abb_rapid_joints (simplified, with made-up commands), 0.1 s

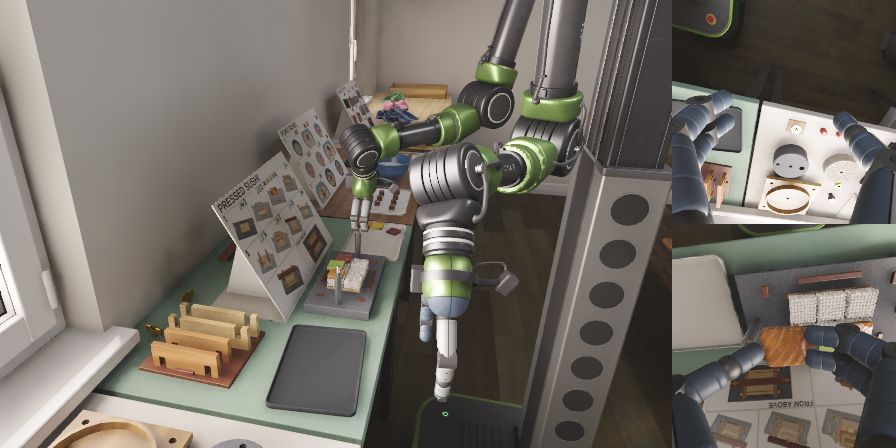R joints -41 8 78 -32 -111 -55, 407 -15 928, 0 -1 -100, -1 100 -1, 32, tips 0 -25 128, 12 24 130, -12 24 130. L joints 63 -15 116 -24 -69 -141, 196 541 1012, 0 0 -100, -16 99 0, 92, tips 0 55 145, 12 -54 147, -12 -54 146. Torso joints 838. Base. Camera 198 1061 1428, 23 -88 -41, -97 -25 0
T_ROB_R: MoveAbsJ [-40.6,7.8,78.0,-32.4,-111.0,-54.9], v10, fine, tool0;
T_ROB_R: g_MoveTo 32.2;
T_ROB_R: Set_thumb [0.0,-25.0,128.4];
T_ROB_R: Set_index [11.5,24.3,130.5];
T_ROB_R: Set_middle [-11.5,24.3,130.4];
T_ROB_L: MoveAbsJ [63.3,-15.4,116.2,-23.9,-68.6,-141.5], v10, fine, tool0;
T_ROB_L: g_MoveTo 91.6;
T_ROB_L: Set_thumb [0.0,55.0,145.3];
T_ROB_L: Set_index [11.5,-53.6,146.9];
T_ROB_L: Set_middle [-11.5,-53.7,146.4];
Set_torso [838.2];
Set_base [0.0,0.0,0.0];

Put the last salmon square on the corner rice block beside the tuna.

T_ROB_R: MoveAbsJ [-42.8,13.2,62.2,-29.4,-103.1,-47.7], v800, fine, tool0;
T_ROB_R: g_MoveTo 17.4;
T_ROB_R: Set_thumb [0.0,-20.6,126.7];
T_ROB_R: Set_index [11.5,20.8,128.8];
T_ROB_R: Set_middle [-11.5,20.9,128.8];
T_ROB_L: MoveAbsJ [63.3,-15.4,116.3,-23.9,-68.6,-141.5], v10, fine, tool0;
T_ROB_L: g_MoveTo 92.0;
T_ROB_L: Set_thumb [0.0,54.7,145.3];
T_ROB_L: Set_index [11.5,-53.4,146.8];
T_ROB_L: Set_middle [-11.5,-53.5,146.3];
